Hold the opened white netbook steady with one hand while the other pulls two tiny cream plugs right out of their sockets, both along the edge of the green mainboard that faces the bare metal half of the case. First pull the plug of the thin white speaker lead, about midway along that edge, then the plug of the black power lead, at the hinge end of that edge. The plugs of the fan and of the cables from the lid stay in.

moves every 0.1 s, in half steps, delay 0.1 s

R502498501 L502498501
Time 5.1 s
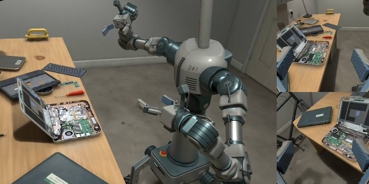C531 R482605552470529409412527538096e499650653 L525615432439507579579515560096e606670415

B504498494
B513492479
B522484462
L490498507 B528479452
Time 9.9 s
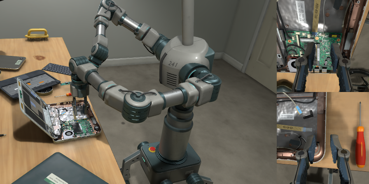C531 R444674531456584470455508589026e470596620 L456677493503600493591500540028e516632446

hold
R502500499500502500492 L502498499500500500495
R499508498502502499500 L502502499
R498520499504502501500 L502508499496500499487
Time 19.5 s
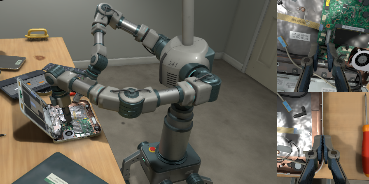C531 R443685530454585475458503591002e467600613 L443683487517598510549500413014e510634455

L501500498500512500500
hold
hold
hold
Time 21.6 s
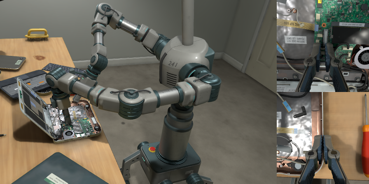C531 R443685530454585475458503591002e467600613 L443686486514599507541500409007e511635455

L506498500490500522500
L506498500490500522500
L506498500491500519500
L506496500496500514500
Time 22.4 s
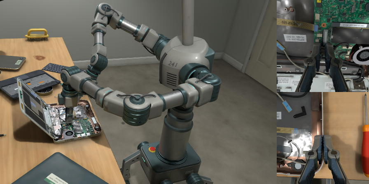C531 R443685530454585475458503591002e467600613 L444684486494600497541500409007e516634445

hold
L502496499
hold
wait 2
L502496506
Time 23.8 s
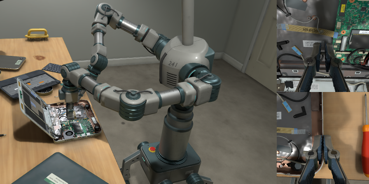C531 R443685530454585475458503591002e467600613 L443686496496600498541500409007e512635452

L501510504501500498510
L502504501499500498507
hold
hold
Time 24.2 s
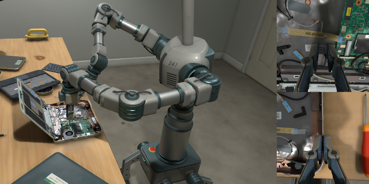C531 R443685530454585475458503591002e467600613 L443688497497600498541500409014e512636453

hold
hold
R502496499498500501514 L502492499501500502500
L501484498501500504509
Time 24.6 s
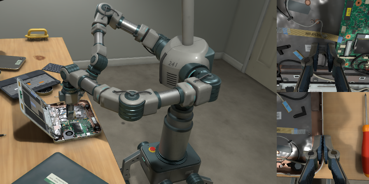C531 R443685530454585475458503591003e467600613 L443688497497600498541500409014e512636453

L505474496500500506500
R504496499 L508466493500500508519
R504492499 L517454487500502513500
R502486499500500500511 L525446480501500516518
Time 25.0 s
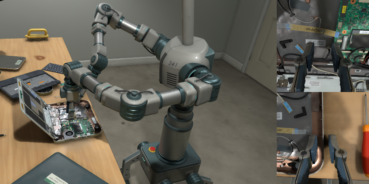C531 R443685530454585475458504591020e467600614 L444682496492600498541502409036e513634450

R502476501 L534438475500500521500
R501466504499498498519 L539436470501500523512
R497454511498498494500 L539436470501502525500
R492446521500498492517 L537438470501502523500
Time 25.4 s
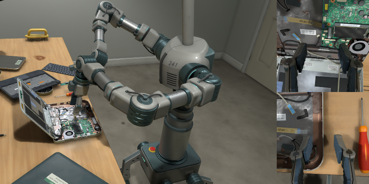C531 R443680531455585474457505590046e468598615 L451669490475597498540508409056e521629438

R490438528499496490500e518490547 L532450474499500519500
R488438531498496488500 L524462482500500515500
R490446528499498490500 L514478492
R492460521498498494500 L505490496
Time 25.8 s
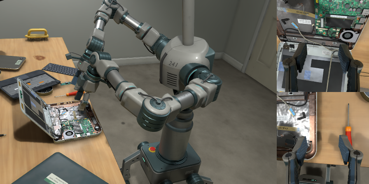C531 R440668537462588472456509589056e472594626 L457660486462593498538514408056e529626429

R497478511499498496500
R499490504
hold
hold
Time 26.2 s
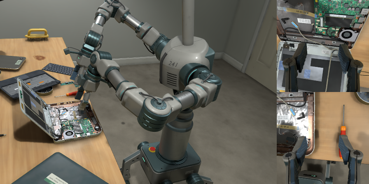C531 R439664539465589471455511589056e475593630 L457660485463593498538514409056e530625428

hold
hold
hold
hold
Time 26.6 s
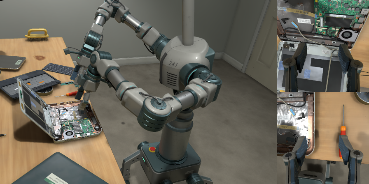C531 R439664539465589471455511589056e474593630 L457660485463593498538514409056e530625428

hold
hold
hold
hold
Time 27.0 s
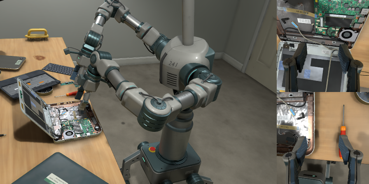C531 R439664539465589471455511589056e475593630 L457660485463593498538514409056e530625428

done
